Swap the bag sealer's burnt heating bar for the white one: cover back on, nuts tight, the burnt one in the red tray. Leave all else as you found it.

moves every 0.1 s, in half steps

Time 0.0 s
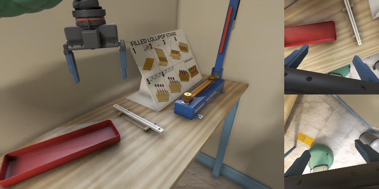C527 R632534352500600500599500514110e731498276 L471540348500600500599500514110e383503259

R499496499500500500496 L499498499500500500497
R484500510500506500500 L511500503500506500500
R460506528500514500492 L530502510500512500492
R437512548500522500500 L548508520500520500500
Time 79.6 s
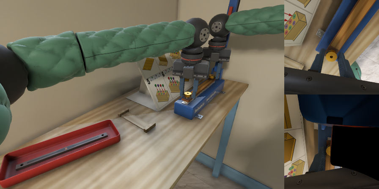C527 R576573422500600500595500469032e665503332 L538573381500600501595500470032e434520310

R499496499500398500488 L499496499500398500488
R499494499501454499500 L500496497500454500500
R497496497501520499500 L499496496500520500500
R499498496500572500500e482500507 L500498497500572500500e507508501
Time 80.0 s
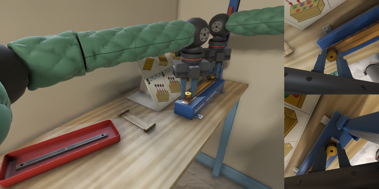C527 R576573423500600500600500503025e665504332 L538573381499600500600500504025e434520310

R499498496500600500500 L500498497500602500500
R499498496500612500494e479498507 L499498496499614499495
R497498497500616500500 L499498496499616499500e507512504
R497498497500616500500 L499498496500616500500
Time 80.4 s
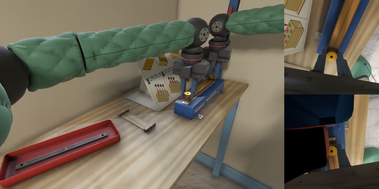C527 R576573423500600500575500434025e664501332 L539573381500600500575500434024e434520310

R497498497500616500500e479498507 L497498497500618500500
R500498497500614500500 L500498497500614500500
R499498499500604500510e479496507 L499498499500604500510
R499496499500548500507 L499498499500548500507
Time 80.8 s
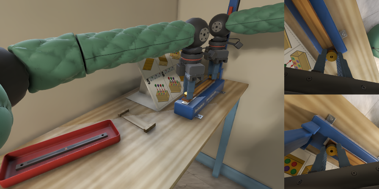C527 R576573423500600500503500400025e664498332 L539573381500600500504500400024e434521310

R497496497500480500500 L499496499500480500500
R500496497500428500500 L497496497500428500500e506502503
R500498497500400500500e487526510 L497496497500398500500
R500496497500388500500 L497498497500388500500
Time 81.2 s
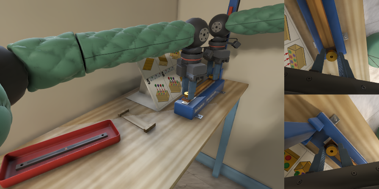C527 R576573423500600499541500409032e664500332 L538573381500600500541500409031e434520310

R497494497500384500500e489528508 L499496499500384500500
R499498499501386499500 L499498499500386500500
R499496499500384500500e484524510 L500496497500384500500e510504504
R500498497500386500500 L500496497500384500500
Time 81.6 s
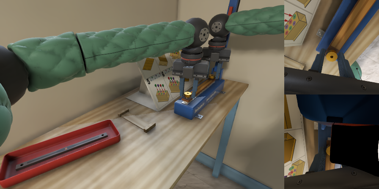C527 R576573423500600500595500469032e665503332 L538573381500600500595500469031e434520310

R499494499500396500488e486520508 L500496497500396500488e507504501
R497496497500452500500 L499496499501452499500
R497496497500520500500 L499496499501520499500
R499498496500572500500e482504507 L499496499500574500500
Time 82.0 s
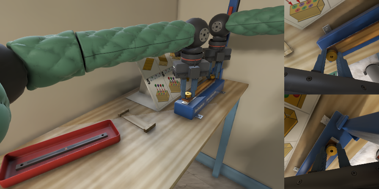C527 R576573423500600500600500503025e665504332 L538573381500600500600500504025e434520310

R500498497500600500500 L499496499500602500500e507512504
R499498496500612500500 L499496499500612500500
R499498496500616500495e477500508 L499496499500614500500e506510506
R497498497500616500500 L499496499500614500500
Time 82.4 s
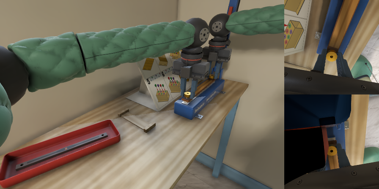C527 R576573423500600500574500433025e665501332 L538573381500600500574500433025e434520310

R497498497500614500500e477498508 L499496499500614500500e510510504
R497498497500614500500 L500496497500614500500
R499498499500606500500e477500508 L500496497500606500500
R499498499500570500500 L500496497500570500500
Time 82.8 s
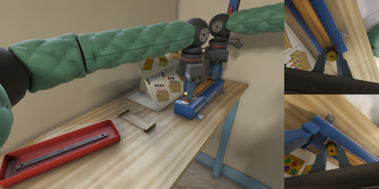C527 R576573423500600500503500400025e664499332 L538573381500600500503500400025e434521310

R499498499500528500500
L499496499500504500500
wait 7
R500496497500500500500
hold
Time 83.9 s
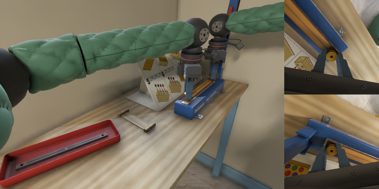C527 R576573422500600500490500401025e664498332 L538573381500600500491500400025e434522310

hold
hold
R497498497500482500510 L497496500500486500510
R497498497500462500507 L497496500500464500507
R497498497500430500500e483522511 L499496499500432500500
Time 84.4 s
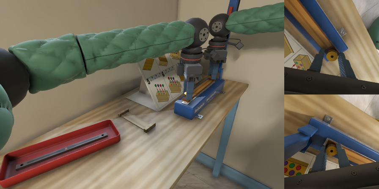C527 R576573422500600500502500400033e664499332 L538573381500600500503500400035e434522310

R499498499500402500500 L500496497500402500500
R499496499500388500500e487528510 L499496496500388500500e508504503
R500496497500388500500 L497498497500386500500
R500496497500384500500e484524510 L499496499501384499500e506502506
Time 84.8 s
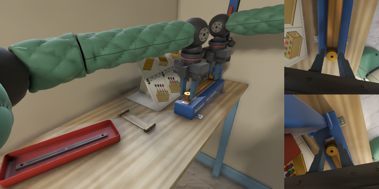C527 R576573423500600500570500429032e665502332 L538573381500600500570500429032e434521310

R497496497500384500500 L499498499501384499500
R497496497501384499500e484524510 L499496499500384500500
R497498497501396499489 L499498496500396500488
R499496499500452500500 L500498497500452500500
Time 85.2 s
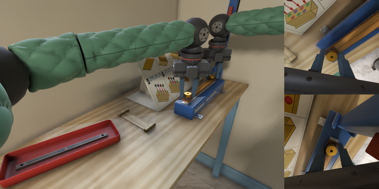C527 R576573423500600500600500501032e665505332 L538573381500600500600500501032e434521310

R499496499500520500500e480506508 L499498499500520500500e507506504
R499496499500572500500 L499496499500572500500
R499496499500598500500e479498507 L499496499500598500500
R499496499500610500495 L499496499500610500495e507512504
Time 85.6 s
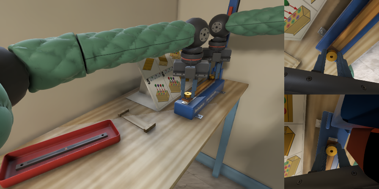C527 R576573423500600500593500464025e665503332 L538573381500600500593500464024e434521310

R499496499500610500500 L499496499500610500500
R499496499500610500500 L499496499500610500500e506506503
R499496499500612500500e479502507 L499496499500612500500
R499496499500612500500 L499496499500612500500
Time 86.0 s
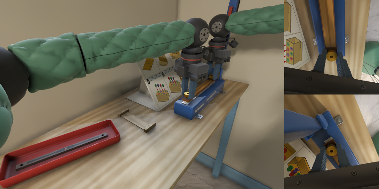C527 R576573423500600500540500408025e664501332 L539573381500600500540500408024e434521310

R499496499500602500510e479496507 L499496499500602500510
R499496499500544500507 L497496500500544500508
R499496499501480499500 L497496500500480500500
R500498497501428499500e484520510 L499498499500426500500e506506506
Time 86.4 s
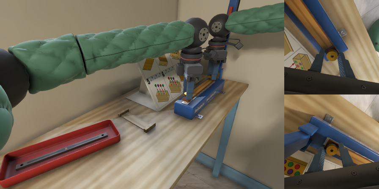C527 R576573423500600500506500400031e664499332 L538573381500600500507500400032e434522310

R500496497500398500500 L500498497500398500500
R499494496500386500500e487528510 L499496496500386500500e506504506
R500496497500386500500 L499496496500388500500
R499496499500384500500e484522510 L499496499500386500500
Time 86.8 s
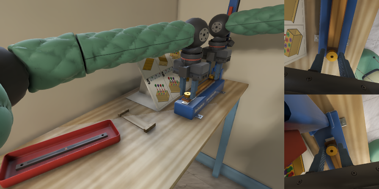C527 R576573423500600500575500433032e665502332 L538573381500600500575500434032e434521310

R499498499500386500500 L499498499500386500500
R497496497500388500500 L499498499500386500500e506504503
R499498496500398500488 L499498496501396499488
R497494497501454499500 L500496497501454499500
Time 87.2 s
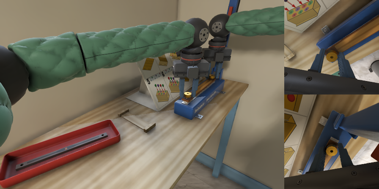C527 R576573423500600500600500506032e665505332 L538573381500600500600500507032e434521310

R499498496501518499500e480506508 L500496497500520500500
R497496497500572500500 L499496499500572500500
R499496499500602500500e479498507 L499496499500600500500e507508504
R499496499500612500500 L499496499500612500500
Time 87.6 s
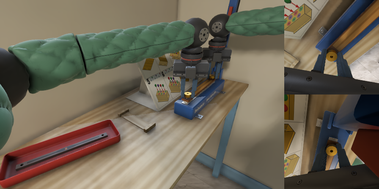C527 R576573423500600500595500468025e665503332 L538573381500600500595500469025e434521310

R499496499500614500500e479498507 L499496499500614500494e507508504
R499496499500614500500 L499496499500614500500
R499496499500616500500e479498507 L499496499500616500500
R499496499500614500500 L499496499500614500500
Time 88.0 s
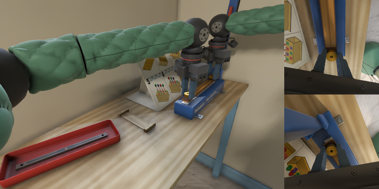C527 R576573423500600500541500409025e664501332 L539573381500600500542500409025e434522310

R499496499500604500510e479496507 L499496499500604500510e508508503
R499496499500546500507 L497496500500546500507
R499496499500480500500 L497496500500480500500
R500498497501428499500 L499498499500428500500
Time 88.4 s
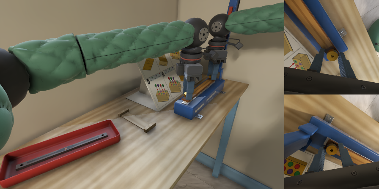C527 R576573423500600500507500400032e664499332 L538573381500600500508500400033e434522310

R500496497501400499500e489526508 L500498497500400500500e508504503
R500496497500388500500e486522508 L499496496500388500500
R499496496500386500500 L499494496500384500500
R499496496500384500500e486528511 L499498496500384500500
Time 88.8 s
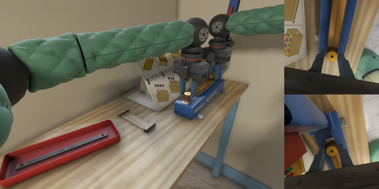C527 R576573423500600500574500433032e665502332 L538573381500600500575500434032e434521310

R499496499500386500500 L499498499500386500500
R499496499500386500500e484522510 L499498499500386500500e508504503
R499498499500396500488 L499498499500396500488
R497496497501452499500 L499496499500454500500
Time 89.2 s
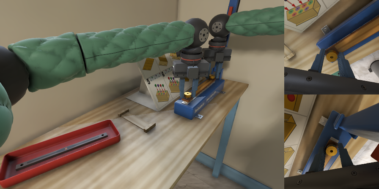C527 R576573423500600500600500507032e665505332 L538573381500600500600500508026e434521310

R499496496501520499500 L500496497501520499500
R499496496500574500500e477498508 L497496497501574499500e507508507
R499496496500602500500 L497496497500602500500
R499496496500614500494e477498508 L497496497500614500494
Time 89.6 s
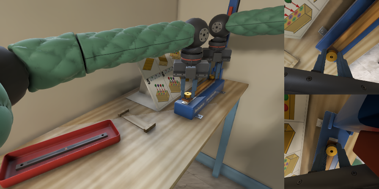C527 R576573423500600500595500470025e665503332 L538573381500600500595500470025e434521310

R499496496500618500500 L497496497500618500500
R499496496500616500500e477498508 L497496497500614500500e508508506
R497496497500616500500 L497496497500616500500
R497496497500614500500e479498507 L497496497500616500500e510508504
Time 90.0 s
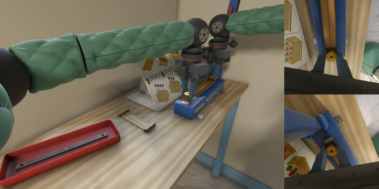C527 R576573423500600500541500409025e664501332 L539573381500600500542500409025e434522310

R497496497500608500500 L496496499500610500500
R497496497500570500500 L496496499500570500500
R497496497500528500500 L496496499500528500500
hold
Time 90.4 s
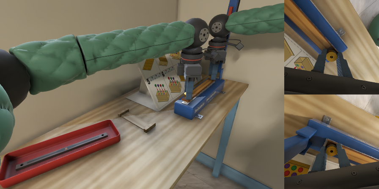C527 R576573422500600500491500400025e664499332 L539573381500600500491500400025e434522310

hold
L497498497500500500500
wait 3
R497496497500484500510 L496496499500482500510
R497496497500464500507 L496496499500462500507
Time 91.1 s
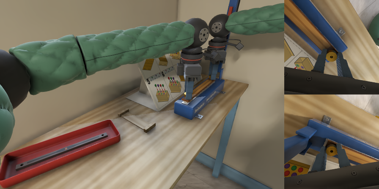C527 R576573422500600500494500400025e664499332 L539573381501600500494500400025e434523310

R497496497500430500500e483522511 L496496499500428500500
R499496499500402500500 L496496499500400500500e507506504
R499496499500386500500 L499496499500386500500
R501496499500384500500e487528510 L499496499500386500500e511502506
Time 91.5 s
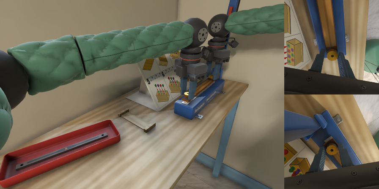C527 R575573423500600500553500415032e664501332 L538573381501600500554500416032e433522310

R500500497500384500500 L500498497500384500500
R499496499500386500500 L499496499500386500500
R497496497500384500500e484524510 L499496499500384500500e508504506
R497496497500394500488 L499498499500394500488
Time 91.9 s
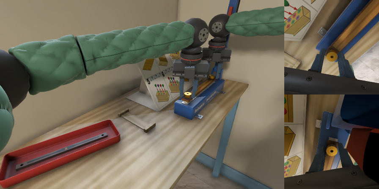C527 R576574423500600500599500483032e665505332 L538573381500600500599500484032e434522310

R499496496500454500500 L500496497500454500500
R500496497499518499500 L499498496500518500500
R499496499500572500500e477500508 L497498497500572500500e506508506
R499496499501598499500 L497498497500598500500
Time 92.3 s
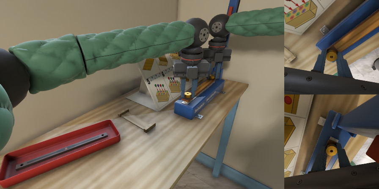C527 R576573422500600500599500483025e665505332 L538573381500600500599500484025e434522310

R499496499501610499494e479498507 L497498497500610500494
R499496499500612500500 L497498497500612500500
R499496499500610500500e479498507 L497498497500612500500e507508504
R499496499500610500500 L497498497500612500500
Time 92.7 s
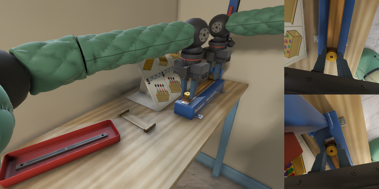C527 R576573422500600500557500418025e665502332 L539573381500600500557500418025e434522310

R499496499500610500500e479496507 L496498499500612500500
R499496499500600500510 L496498499500600500510
R499496499500544500507 L496498499500544500507
R499496499500478500500 L496498499500480500500e507506504
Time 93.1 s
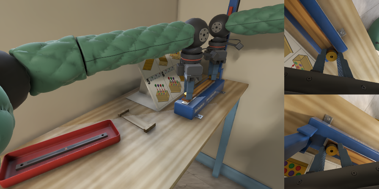C527 R576573423500600500498500400035e664500332 L538573381500600500500500400032e434523310

R500496497500426500500 L499496499500428500500
R500496497501400499500e486524508 L500494497500400500500e508502506
R501498496501386499500 L500498497500388500500
R497496497500386500500e486526508 L499496499500388500500
